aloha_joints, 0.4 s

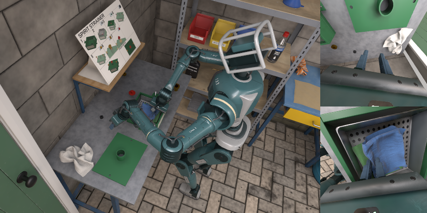R joints 91 -15 -115 78 -99 64 -2, 411 151 52, 24 4 -97, 96 16 24, 12. L joints 119 77 -123 105 75 -66 21, 494 444 194, 41 14 -90, 13 97 21, 32. Torso joints 405. Base. Camera -6 985 1228, 27 -59 -76, -86 -51 9
[2.080, 1.338, -2.154, 1.830, 1.316, -1.157, 0.363, 0.29, 1.588, -0.260, -2.009, 1.353, -1.720, 1.117, -0.041, 0.11, 0.405, 0.000, 0.000, 0.000]

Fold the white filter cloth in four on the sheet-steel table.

[2.080, 1.339, -2.154, 1.830, 1.316, -1.157, 0.363, 0.29, 1.596, -0.257, -2.005, 1.367, -1.719, 1.121, -0.033, 0.20, 0.405, 0.000, 0.000, 0.000]
